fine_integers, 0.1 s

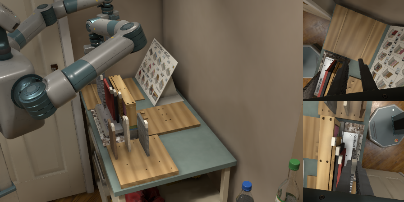R 512 87 330, -1 -1 -100, -94 35 0, 11. L 753 366 373, 0 0 -100, 99 16 0, 26. Base. Camera -294 -1380 1146, 52 69 -51, 78 -62 -4
51227,8733,33043,17879,-25683,54,1138,75287,36583,37306,-20414,-23872,22,2600,0,0,0

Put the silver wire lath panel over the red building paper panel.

55230,12311,28437,17955,-25784,41,0,75258,36568,37315,-20411,-23883,8,2600,5,5,4
